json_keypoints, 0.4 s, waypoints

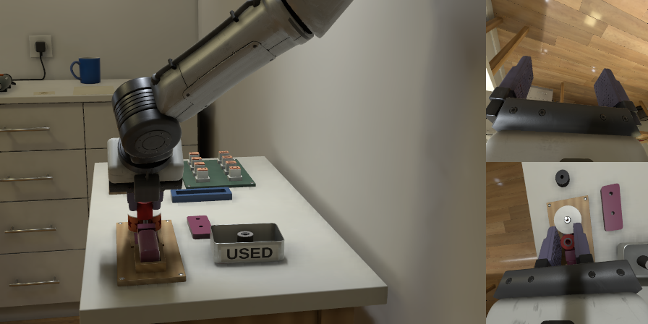R 320 -404 73, 66 -9 -75, -14 -99 0, 21. L 444 -68 212, 0 0 -100, 0 100 0, 94. Camera -576 -236 344, 92 -32 -24, -33 -94 1
{"right": {"points": [241.6, -392.8, 163.1, 323.3, -383.3, 73.3, 317.5, -424.1, 73.2]}, "left": {"points": [443.6, -67.7, 332.5, 443.6, -10.7, 212.5, 443.6, -124.7, 212.5]}}

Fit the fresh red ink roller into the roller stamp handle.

{"right": {"points": [241.8, -392.8, 154.1, 323.0, -386.5, 64.2, 318.0, -421.5, 64.2]}, "left": {"points": [443.6, -67.9, 332.5, 443.5, -10.9, 212.5, 443.7, -124.9, 212.5]}}
